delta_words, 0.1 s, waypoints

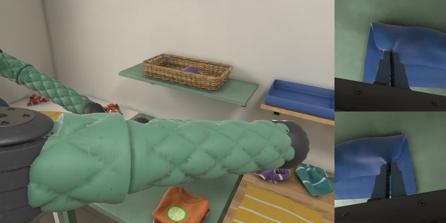R -86 686 841, 0 96 27, 86 14 -48, 5. L -238 687 928, 24 96 14, 85 -14 -51, 4. Base. Camera 1558, 1 46 89, 100 -3 0

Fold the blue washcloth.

R left 16 down 22 near 26 tipright 1 open 2 L left 15 down 22 near 26 open 2 B500500500
